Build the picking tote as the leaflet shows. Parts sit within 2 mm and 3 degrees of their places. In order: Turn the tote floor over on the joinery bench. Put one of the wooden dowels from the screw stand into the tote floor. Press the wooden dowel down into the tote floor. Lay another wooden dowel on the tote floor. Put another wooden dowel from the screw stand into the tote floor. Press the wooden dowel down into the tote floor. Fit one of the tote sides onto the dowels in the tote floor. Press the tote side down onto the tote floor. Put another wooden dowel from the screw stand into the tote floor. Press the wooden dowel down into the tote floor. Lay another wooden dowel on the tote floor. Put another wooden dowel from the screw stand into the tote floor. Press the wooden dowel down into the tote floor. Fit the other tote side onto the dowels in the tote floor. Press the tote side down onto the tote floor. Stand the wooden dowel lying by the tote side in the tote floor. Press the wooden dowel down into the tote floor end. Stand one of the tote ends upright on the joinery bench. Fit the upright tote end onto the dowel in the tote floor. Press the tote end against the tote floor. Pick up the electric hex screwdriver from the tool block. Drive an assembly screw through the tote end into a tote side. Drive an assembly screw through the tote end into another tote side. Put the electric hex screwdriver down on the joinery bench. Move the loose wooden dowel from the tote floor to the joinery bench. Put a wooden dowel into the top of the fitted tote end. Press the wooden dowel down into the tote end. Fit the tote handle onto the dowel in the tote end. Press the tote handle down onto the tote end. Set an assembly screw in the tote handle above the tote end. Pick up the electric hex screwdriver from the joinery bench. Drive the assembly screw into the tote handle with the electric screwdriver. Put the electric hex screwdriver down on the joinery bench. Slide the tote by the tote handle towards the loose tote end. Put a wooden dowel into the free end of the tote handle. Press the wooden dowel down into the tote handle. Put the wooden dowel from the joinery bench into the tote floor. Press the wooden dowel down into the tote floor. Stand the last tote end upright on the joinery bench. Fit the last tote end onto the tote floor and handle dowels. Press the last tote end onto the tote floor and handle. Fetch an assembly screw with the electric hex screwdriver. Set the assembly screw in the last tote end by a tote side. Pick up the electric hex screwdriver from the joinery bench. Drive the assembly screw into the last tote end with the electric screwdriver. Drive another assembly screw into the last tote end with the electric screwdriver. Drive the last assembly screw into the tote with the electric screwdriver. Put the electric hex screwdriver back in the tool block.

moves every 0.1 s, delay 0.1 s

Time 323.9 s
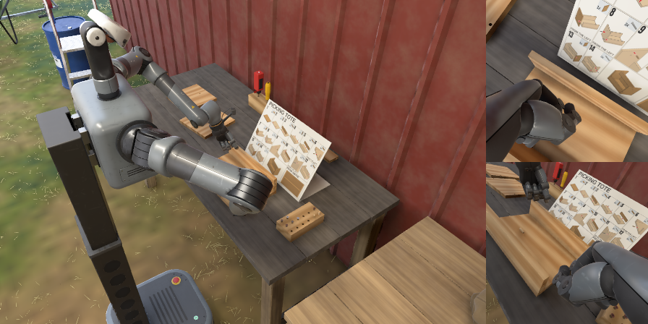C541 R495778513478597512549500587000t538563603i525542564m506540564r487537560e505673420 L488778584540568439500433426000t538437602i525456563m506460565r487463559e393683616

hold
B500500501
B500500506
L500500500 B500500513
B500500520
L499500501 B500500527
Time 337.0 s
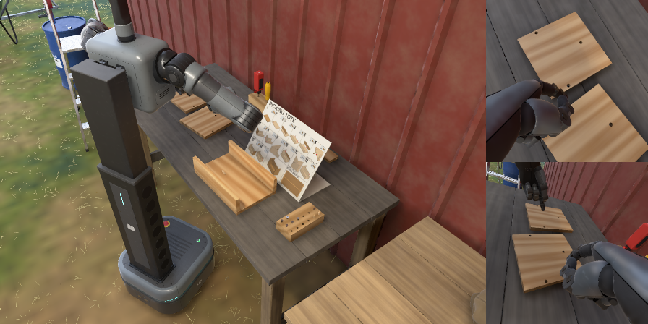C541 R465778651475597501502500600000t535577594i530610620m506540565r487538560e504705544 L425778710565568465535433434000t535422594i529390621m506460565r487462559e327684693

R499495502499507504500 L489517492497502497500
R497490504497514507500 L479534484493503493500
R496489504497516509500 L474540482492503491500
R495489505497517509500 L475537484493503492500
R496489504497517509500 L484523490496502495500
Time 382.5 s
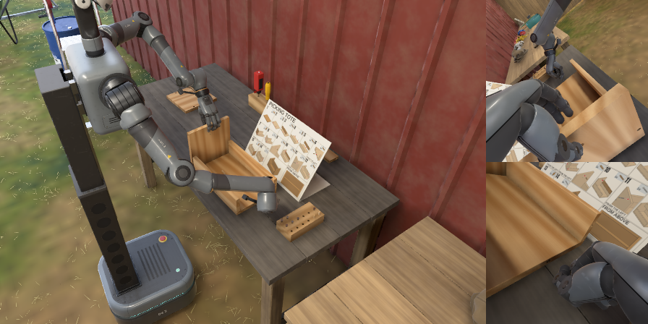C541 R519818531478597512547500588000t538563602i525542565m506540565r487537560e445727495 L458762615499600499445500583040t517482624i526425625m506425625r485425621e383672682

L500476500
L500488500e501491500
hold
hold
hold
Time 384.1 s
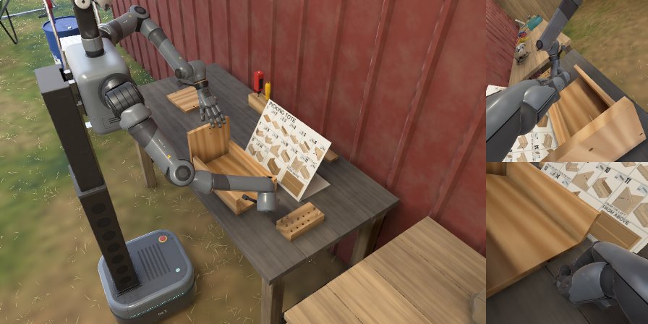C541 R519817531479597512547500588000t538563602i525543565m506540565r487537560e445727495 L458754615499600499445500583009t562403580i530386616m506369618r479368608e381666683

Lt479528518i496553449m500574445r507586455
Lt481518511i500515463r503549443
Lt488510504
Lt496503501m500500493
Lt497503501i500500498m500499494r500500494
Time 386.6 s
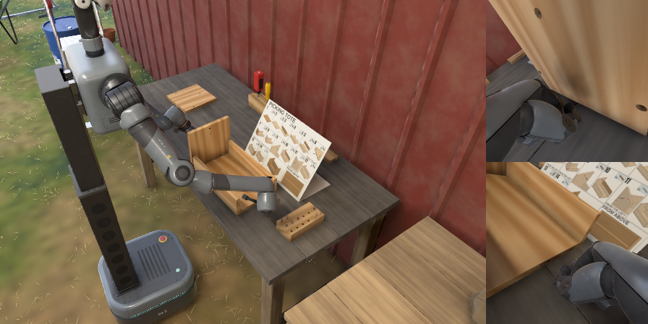C541 R519817531479597512547500588000t538563602i525543565m506540565r487537560e445727494 L445814626504597476401500485000t538436602i525457566m506460564r487462560e343727657

hold
Lt499499500i500501499
hold
R498502503 L502502497
R495505507 L505507492
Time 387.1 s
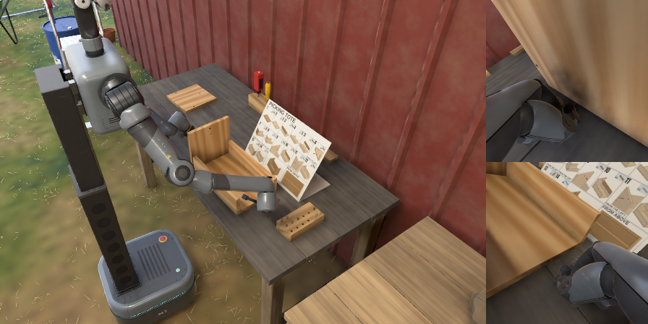C541 R519817531479597512547500588000t538563602i525543565m506540565r487537560e445727495 L449818626505597477402500479000t538437602i525458565m506460564r487462560e345731652

R493507509 L506507491
R492508511500499501500 L503504495i500500499
R493506510 L501501498
R495502507 L502500497
R496500504 L504500495t500499499
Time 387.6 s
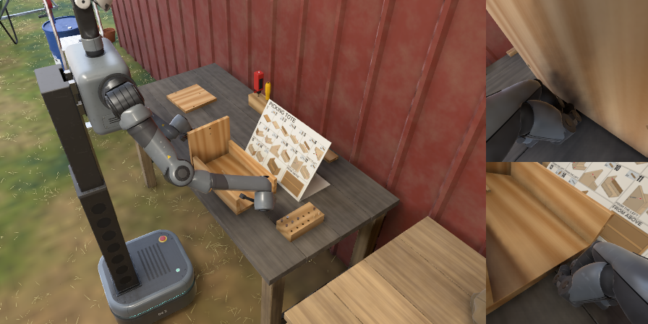C541 R516821536478597511546500589000t538563602i525543565m506540565r487537560e444728496 L450820623505597477402500479000t537437603i525458565m506460564r487462560e347733649

R497501503 L505500493
R497501504t500502499 L506499492t500498498
R496501506 L506499491e506501499
R495501507t500503499 L506499490
R495501508 L507499490t501497499
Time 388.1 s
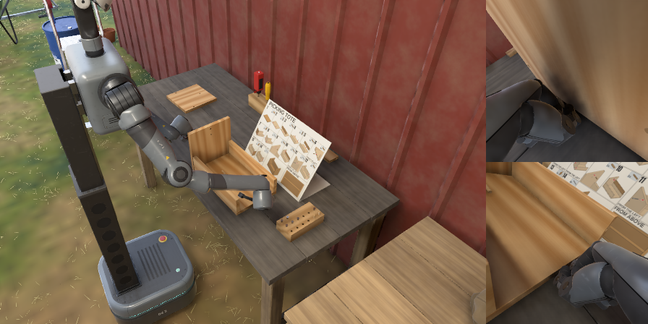C541 R515821537478597511547500588000t536563602i525543565m506540565r487537560e443729496 L452820622505597477402500479000t536437602i525457565m506460564r487462560e349733648

R494501509t501504498 L507499489t502496499
R494502510t502504498 L508498489
R493502510t502505497 L508498488
R493502511t503506497 L508499487i500500499
R493503511t503507496 L508499486t503495498
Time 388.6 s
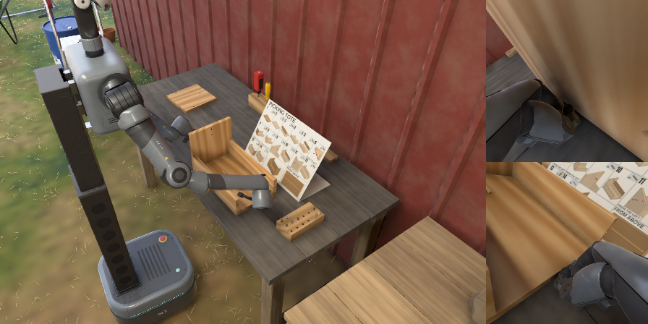C541 R514820537478597512547500588000t535562604i525543565m506540565r487537560e442729495 L453820621505597477402500478000t535437602i525457565m506460564r487462560e349734647

R493503512
Rt504508495 L508499487t504495498
Rt504508494
Rt504509493 L507498487i500499500
Lt505494498
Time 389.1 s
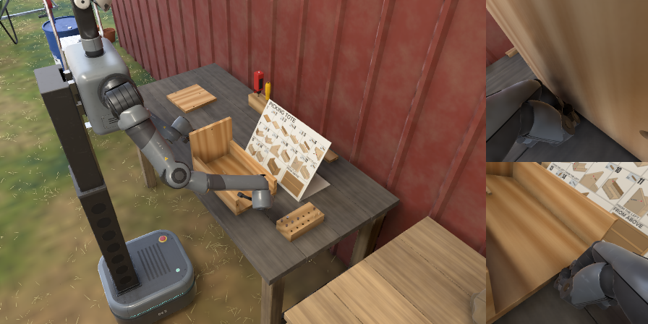C541 R515820537478597512547500588000t534561604i525543565m506540565r487537560e442729495 L453821621505597477403500478000t535437601i525457564m506460564r487462560e350734646

R492503513t504510493
Rt505510492
Rt505511492 Lt505495499
Rt505511491
hold
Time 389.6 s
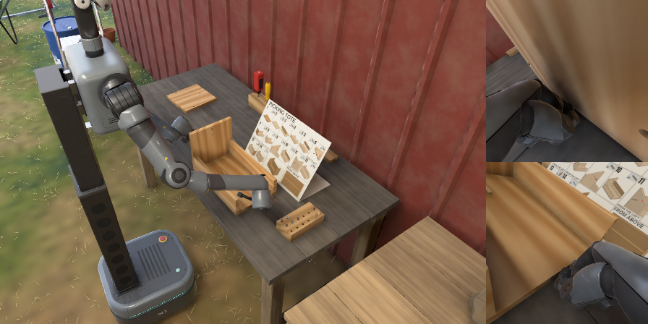C541 R514820537478597512547500588000t535562604i525543565m506540565r487537560e441729495 L453821621505597477403500477000t536436601i525456565m506460564r487462560e349734646

Rt505512490 L509498484t506495499i500500499
R493502513t505512490 L510498483
R492502514 L510498482i500499500
R492502514t505512489 L510498482i500499500
R491502516t506513489i500500499
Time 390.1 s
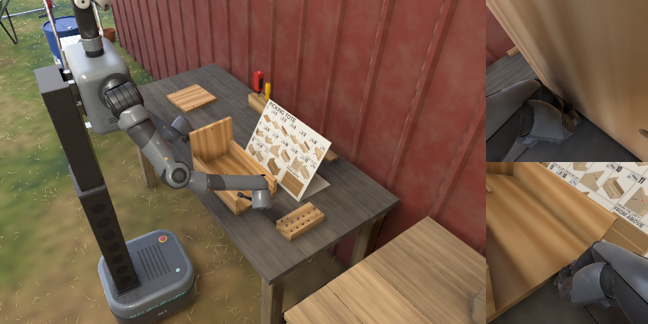C541 R514820537479597511547500588000t535562603i525543565m506540565r487537560e441729495 L453821621506597477403500477000t536435601i525455564m506460564r487462560e349734646

Rt506513489 Lt506496499
R491502517t506513488 Li500499500
hold
Rt505513488
Rt505514488 Lt506497500
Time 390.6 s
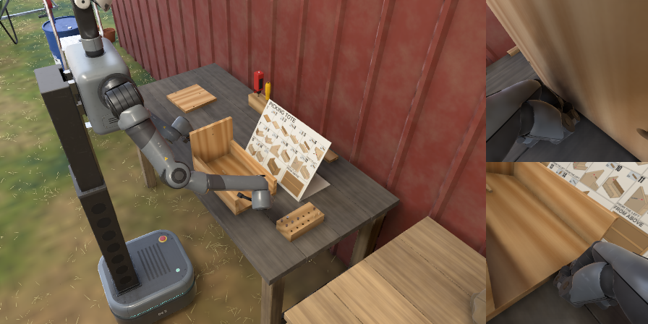C541 R514820536478597511548500588000t536563603i525544564m506540565r487537560e441729495 L453821622506597477403500477000t536434601i525453564m506460564r487462560e349734646

Lt507498500
R492501516 L507497485
R496501511 L503497489
R500500505 L500497493i500501500
R504498500 L497496498t505499500
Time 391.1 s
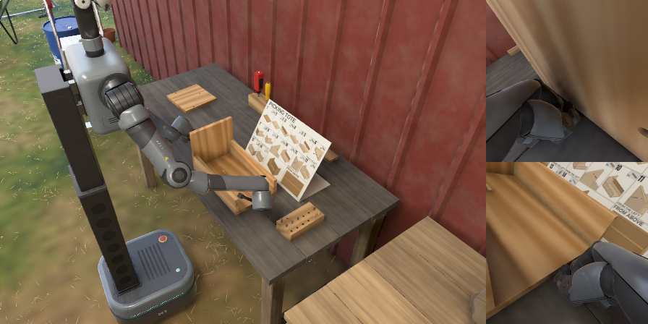C541 R515821536478597512547500588000t538565601i525544564m506540565r487537560e442729495 L452821622506597477403500477000t538434601i525453564m506460564r487462560e349734647

R507494494t502510490 L493493504t504499500
R511489487t499509490 L488489512t503499499
R513486483t498507492 L486489517t499501500i500503500
R507492489t498496503 L492494511t497503501
Rt497492506 L498499503t496503501i500503500
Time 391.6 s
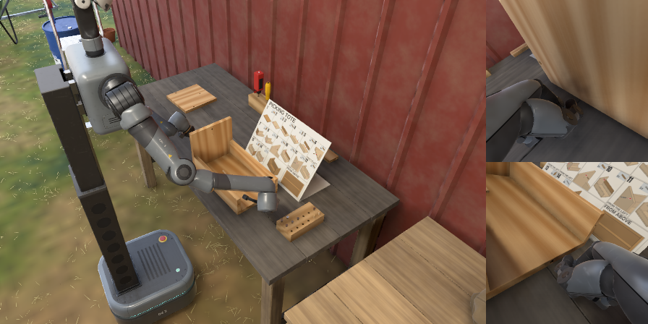C541 R519817531478597512546500589000t542575592i525544564m506540565r487537560e447726496 L448817627505597477402500479000t543433601i525454565m506460564r487462560e344730652

Rt497492506 Lt497502500
Rt498494505 Lt497501500
R499492501499499499500t499495504 L500496505502502499500t498500500i500501500
R496473503499496497500 L502487517507507497500
R493457503499494496500t499498502 L504479526511511495500t498499500
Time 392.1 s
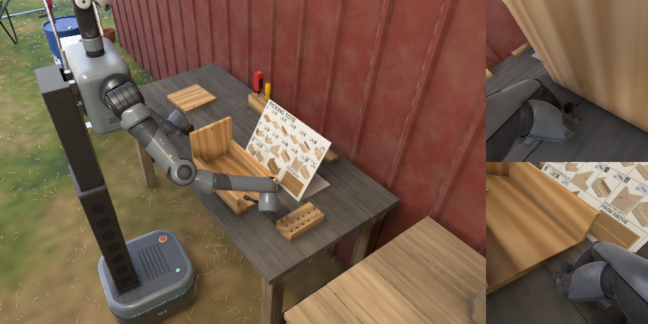C541 R520816530478597511546500589000t540565600i525543564m506540565r487537560e446726494 L447816628505597478402501481000t539437602i525457565m506460564r487462560e344729654

R492451504499493496500 L504476528512512495500
R492451505499493496500t499500501 L504476529513512495500e501478525
R493452505499493496500t498501500i500500501 L504477529513512495500
R493451505499493496500i500499501 L504477529513513495500
R493451505499493496500 L504477529513513494500
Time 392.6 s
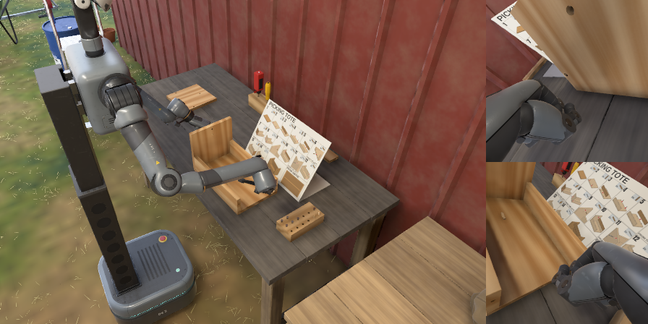C541 R516788533486599506533499594000t538563602i525543564m506540565r487537560e435723477 L450802646513599501401513507000t538437602i525458565m506460564r487462560e343716668

R492452504499493496500 L504477529513512494500
R493451504499493496500 L504477529513512495500
R493451505499493496500 L504477530513512495500
R494452505499493496500 L504478530512513495500
R493452504499493496500 L504478529512513495500
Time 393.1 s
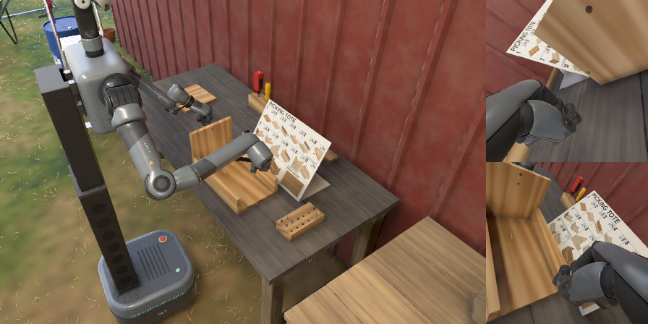C541 R513764535494600502522499598000t538563602i525542564m506540565r487537560e435718470 L452791661524595520407517531000t538437602i525458565m506460564r487462560e342707675

R493452504499493496500 L504478529513512495500
R494460504499494497500 L503478529513512495500
R497478502499496499500 L504477530513512494500
L504478530512512495500
L504478530513512495500
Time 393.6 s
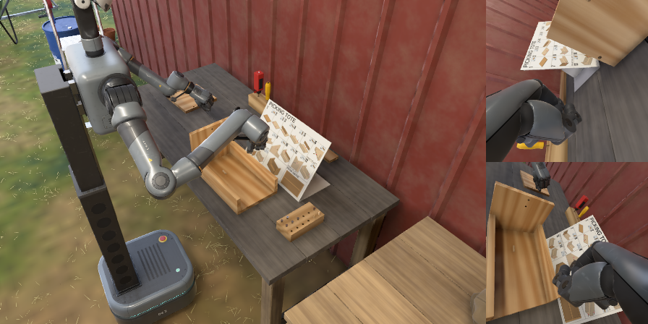C541 R510742536500600500510500599000t538563602i525542564m506540565r487537560e437712466 L455778677540585535419515556000t538437602i525458565m506460564r487462560e340698679

L504477530513512494500
L503479530513512495500
L503478530513512495500
L503478530513512495500
R500500500 L503482525510511496500
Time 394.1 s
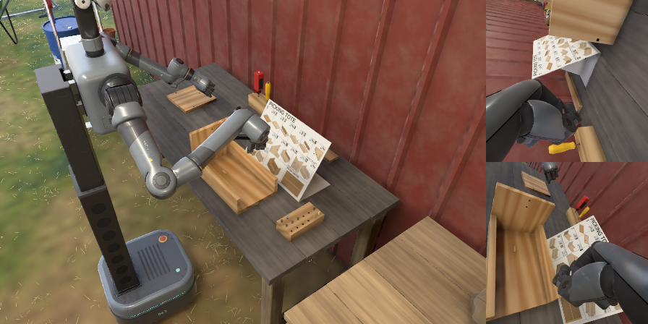C541 R510742536500600500510500599000t538563602i525542564m506540565r487537560e437712466 L457765694556571543435505576000t538437602i525458565m506460564r487462560e338694680

L502490514505506497500
hold
hold
hold
hold
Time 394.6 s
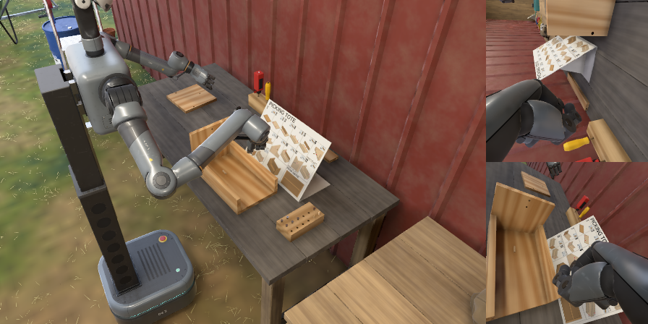C541 R510742536500600500510500599000t538563602i525542564m506540565r487537560e437712466 L458760701564564543443500583000t538437602i525458565m506460564r487462560e338693681

hold
L500501500
hold
hold
hold
B505500500
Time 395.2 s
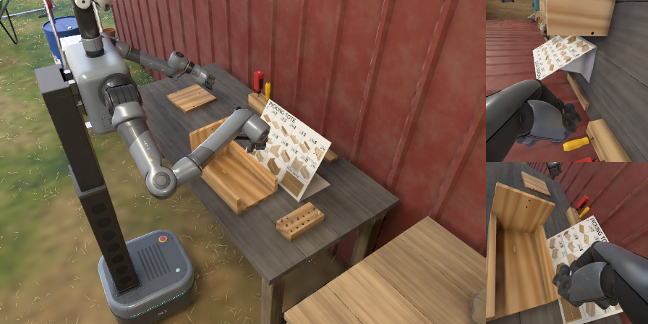C541 R510742536500600500510500599000t538563602i525542564m506540565r487537560e437712466 L458760701563564543443500582000t538437602i525458565m506460564r487462560e338694681

B516500500
B530500500
L505503503500500501500 B542500500
L506504503 B552500500
B558500500
